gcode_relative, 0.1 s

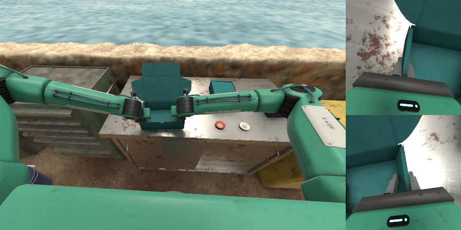R 579 -17 936, 55 5 -83, 8 -100 -1, 31. L 559 197 922, 52 4 -85, 9 -100 0, 9. Base. Head 3 49. Camera 132 5 1437, 66 3 -75, 5 -100 0

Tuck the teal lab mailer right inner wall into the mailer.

T1 G91 G1 X0.0 Y0.0 Z0.0 A0.0 B0.0 C0.0 S30.7
T2 G91 G1 X0.0 Y0.0 Z0.0 A0.0 B0.0 C0.0 S0.0
